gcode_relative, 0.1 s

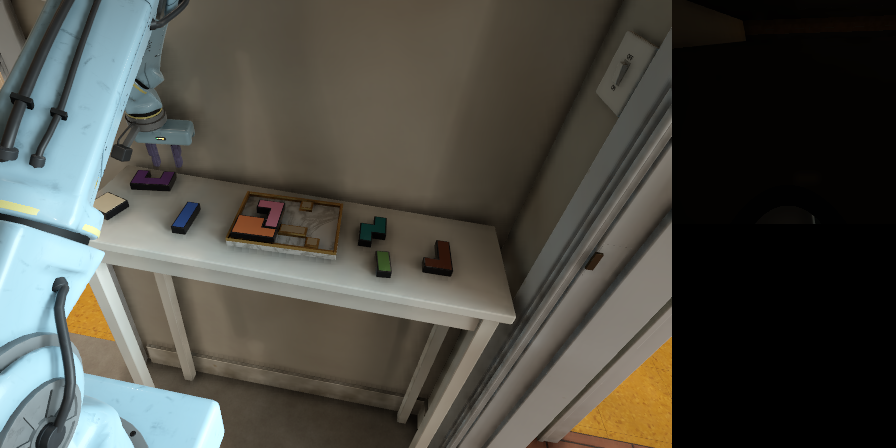R 630 199 899, 13 2 -99, 20 -98 1, 32. Camera -17 -231 1351, 77 7 -64, 16 -98 9

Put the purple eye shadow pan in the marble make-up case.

G91 G1 X-1.4 Y0.3 Z-4.0
